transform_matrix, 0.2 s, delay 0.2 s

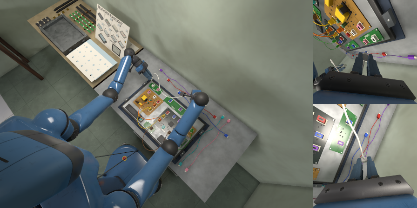R 736 -44 181, 31 36 -88, 70 54 47, 17. L 670 295 135, 11 -71 -70, 77 50 -39, 17. Base. Camera 279 -243 1155, 24 32 -92, 71 -70 -6
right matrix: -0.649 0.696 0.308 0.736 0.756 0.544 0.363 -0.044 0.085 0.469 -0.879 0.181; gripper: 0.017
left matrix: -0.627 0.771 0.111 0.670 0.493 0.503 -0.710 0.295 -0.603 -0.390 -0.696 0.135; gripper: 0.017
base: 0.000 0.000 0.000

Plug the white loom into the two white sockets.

right matrix: -0.640 0.709 0.296 0.731 0.760 0.529 0.377 -0.035 0.110 0.466 -0.878 0.183; gripper: 0.000
left matrix: -0.597 0.793 0.122 0.670 0.509 0.492 -0.706 0.298 -0.620 -0.360 -0.698 0.138; gripper: 0.000
